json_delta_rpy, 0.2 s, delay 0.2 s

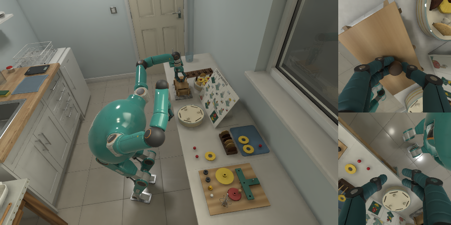R 328 -12 282, -1 -1 -100, -92 40 1, 30, tips 0 -24 146, 12 23 147, -12 22 146. L 333 641 121, 17 -8 -98, 95 -23 19, 12, tips 0 20 144, 12 -9 145, -12 -11 145. Base. Camera 564 -832 1110, -18 71 -68, 98 18 -7

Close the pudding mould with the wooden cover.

{"left": {"position": {"x": -0.1, "y": -0.9, "z": -4.1}, "grip": 0.00}}
